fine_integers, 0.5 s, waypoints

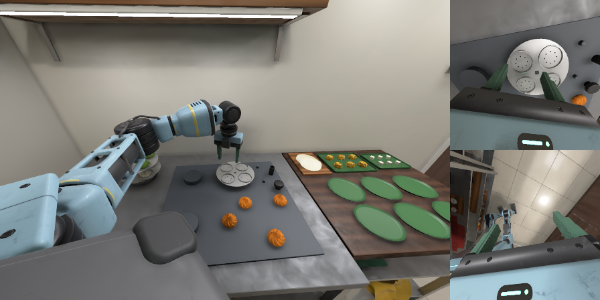R 314 -386 1153, 0 0 -100, 0 -100 0, 110. L 554 471 933, 2 2 -100, 52 -86 -1, 68. Base. Head 49 32. Camera 181 68 1312, 56 64 -52, 75 -66 0
31406,-38578,115333,31407,12,1,11000,55441,47127,93319,-30141,-8375,-382,6808,0,0,0,8513,5514

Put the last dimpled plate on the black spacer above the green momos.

31400,-38589,115331,31416,11,1,11000,61376,44569,92231,-30487,-7541,27,6808,-13,9,0,8508,5513
